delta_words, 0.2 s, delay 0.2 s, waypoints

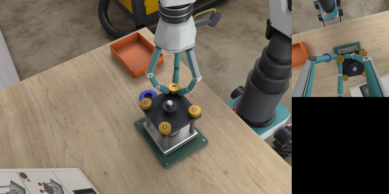R 34 467 389, 0 100 0, -21 0 -98, 22, tips 0 -17 199, 14 9 199, -16 9 199. Camera 594, -6 79 61, 100 8 0

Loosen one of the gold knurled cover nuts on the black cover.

R up 1 cw 10 close 13t500499501i501500500m500500500
